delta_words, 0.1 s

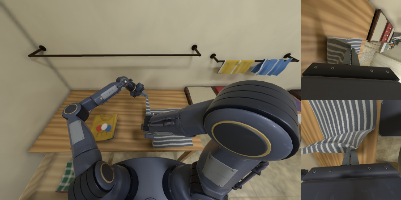R -10 596 278, -6 93 35, -6 35 -93, 2. L -35 584 559, 67 73 14, 72 -68 13, 2. Base. Head 0 49. Camera 1597, 0 75 66, 100 0 0

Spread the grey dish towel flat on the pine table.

R left 18 down 19 near 1 tipaway 0 close 2 L left 18 down 19 cw 2 tipleft 2 close 2 B500500500 E499500
